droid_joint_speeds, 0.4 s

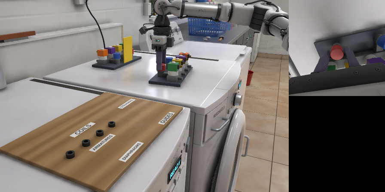R joints 69 99 -85 91 -81 95 15, 744 -206 60, 0 0 -100, 15 -99 0, 43. Torso joints 690. Base. Camera 342 712 317, 43 -83 -36, -89 -46 0

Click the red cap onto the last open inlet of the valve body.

[-0.01, 0.10, 0.09, -0.06, 0.10, 0.10, -0.02, 0.24, 0.000, 0.000, 0.000, 0.000]
